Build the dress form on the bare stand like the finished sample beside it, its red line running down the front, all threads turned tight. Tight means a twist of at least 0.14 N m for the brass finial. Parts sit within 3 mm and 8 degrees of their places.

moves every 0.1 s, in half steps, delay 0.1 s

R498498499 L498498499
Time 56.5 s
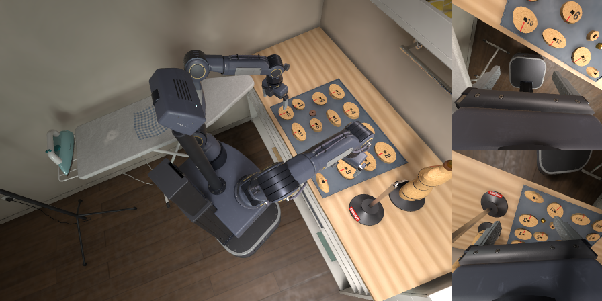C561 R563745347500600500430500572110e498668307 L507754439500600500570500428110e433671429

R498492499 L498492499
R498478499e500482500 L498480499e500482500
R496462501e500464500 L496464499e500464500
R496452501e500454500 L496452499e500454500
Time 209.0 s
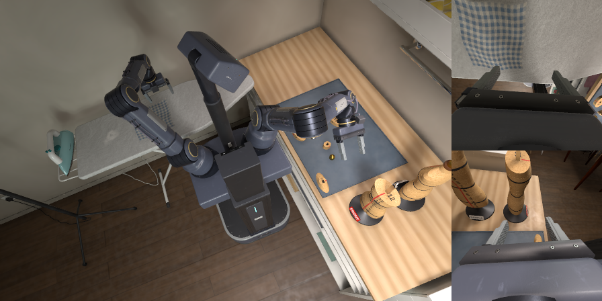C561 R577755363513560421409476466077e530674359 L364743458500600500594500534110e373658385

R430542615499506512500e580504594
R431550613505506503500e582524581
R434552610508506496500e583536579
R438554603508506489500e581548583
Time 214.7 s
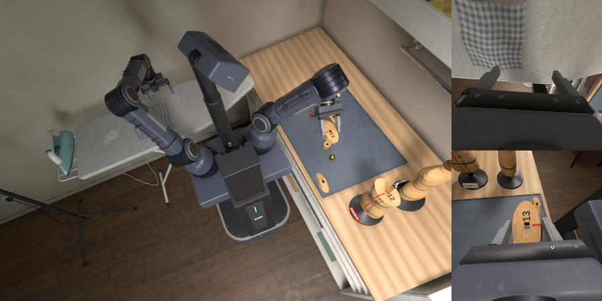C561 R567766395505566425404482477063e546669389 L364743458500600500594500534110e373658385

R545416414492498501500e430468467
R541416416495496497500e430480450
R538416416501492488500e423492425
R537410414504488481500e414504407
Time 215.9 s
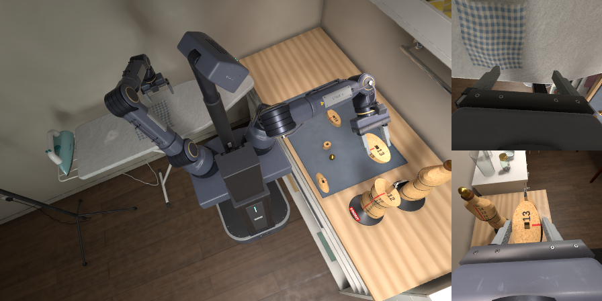C561 R588717347526565428406500466063e503668356 L364743458500600500594500534110e373658385

hold
hold
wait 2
R500502503
hold
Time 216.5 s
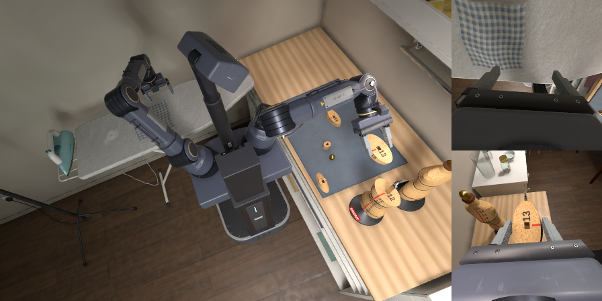C561 R588716346526564428406500466063e503668356 L364743458500600500594500534110e373658385

hold
hold
R507500480
R516502457e501514481
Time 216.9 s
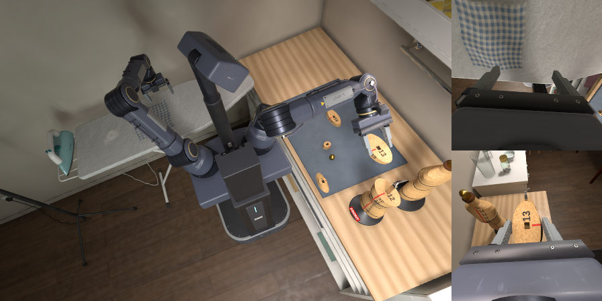C561 R589717347526564428406500466063e503668356 L364743458500600500594500534110e373658385

R526502430e503522472
R532504410500498500500e504524471
R535506402e507524470
R533510406e511526471
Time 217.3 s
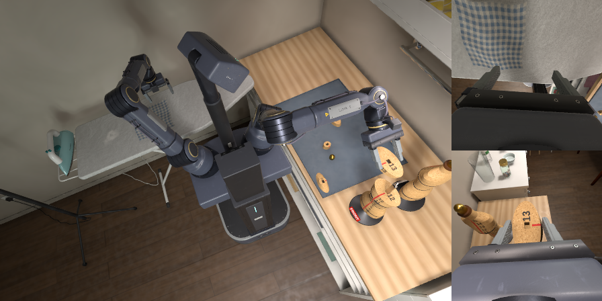C561 R594717331526565428406500465063e504671352 L364743458500600500594500534110e373658385

R526514430e512524477
R517518456
R508522479
R503526492
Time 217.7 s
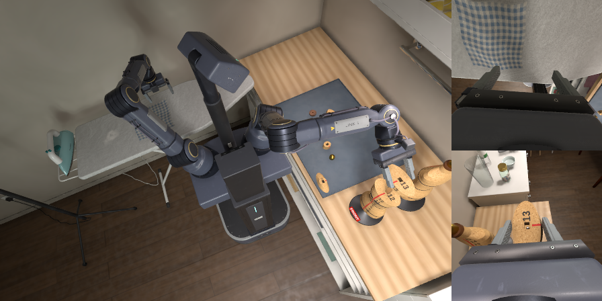C561 R599721318527564428406500465063e507676347 L364743458500600500594500534110e373658385

R500526500
R500526500
R500526500
R498530499
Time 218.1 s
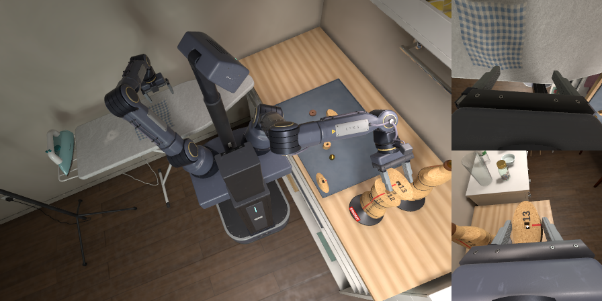C561 R600726317527564428406500465063e508678345 L364743458500600500594500534110e373658385

R499540502e505514486
R500554500e510520483
R501566498e513522482
R500568500e514524483
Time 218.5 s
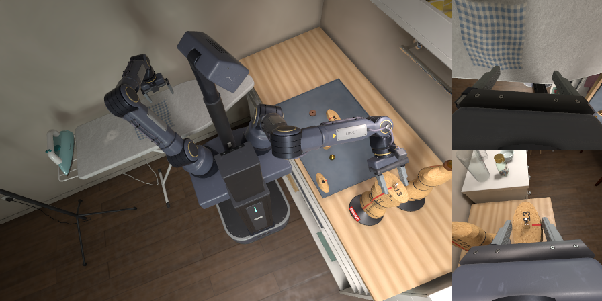C561 R599736317527564428406500465063e509680343 L364743458500600500594500534110e373658385

R500554500
R500534500500500500514
R500516500
hold
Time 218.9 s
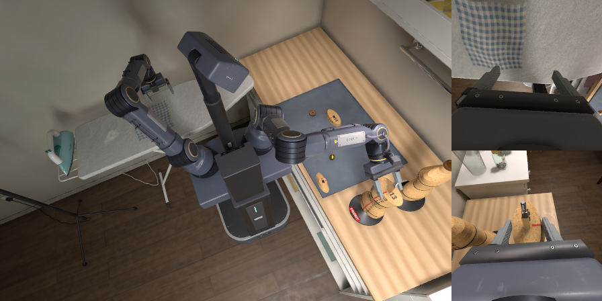C561 R599746317527564428406500465062e512684340 L364743458500600500594500534110e373658385

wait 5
R500498500
hold
hold
hold
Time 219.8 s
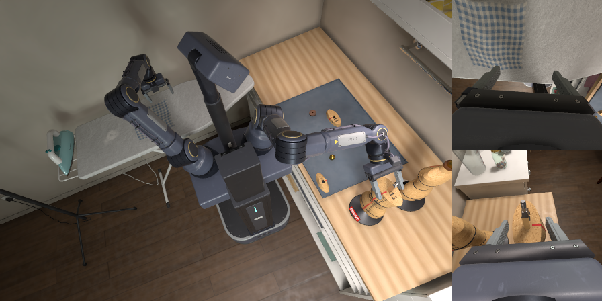C561 R600746317527564428406500465076e512684340 L364743458500600500594500534110e373658385

R492498519
R484498543500500500491
R476502574e504480518
R472508598499500502500e518480523
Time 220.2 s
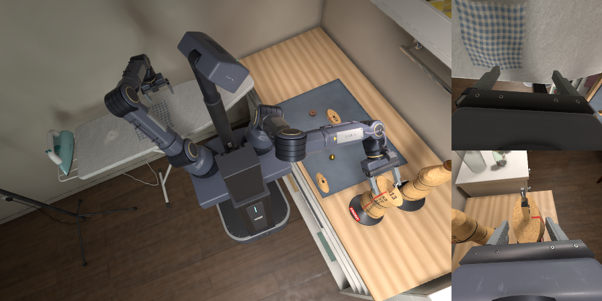C561 R597746323527564428406500465076e512683341 L364743458500600500594500534110e373658385

R469518618497500508500e540478534
R469526626494500515500e566478545
R472534628492502521500e592484556
R474540629491502526500e607494567
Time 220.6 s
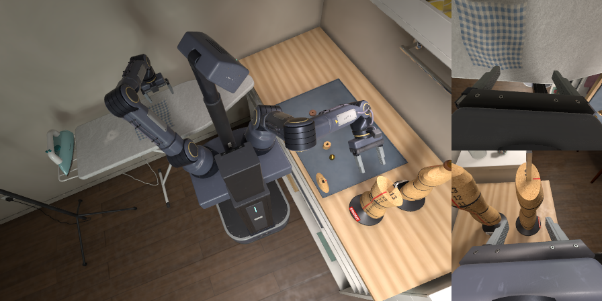C561 R591750347523563426407493465076e519678348 L364743458500600500594500534110e373658385

R478544627491502526500e612508573
R480544624492500521500e605506587
R482546628497500515500e600508601
R486546623499500509500e585510605
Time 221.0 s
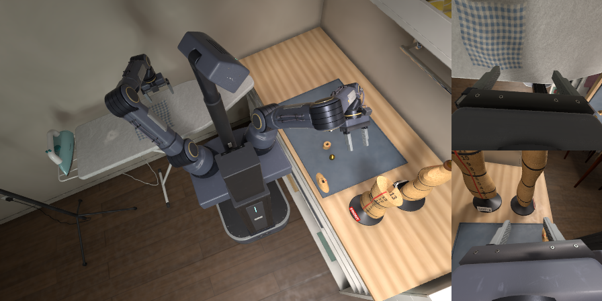C561 R587760374512561422409475466067e542678364 L364743458500600500594500534110e373658385

R488550627502500501500e581528600
R490552623505500496500e569534596
R493554623506500492500e566548589
R494554626507498487500e559552596
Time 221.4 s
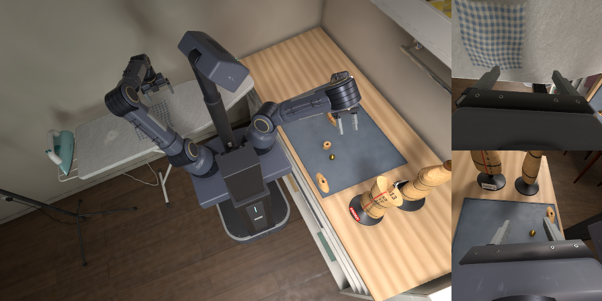C561 R585770400512562422409475467067e559683385 L364743458500600500594500534110e373658385

R495558624508496481500e549554597
R496560625511496478500e545566599
R496564623511498478500
R498564616510498480500
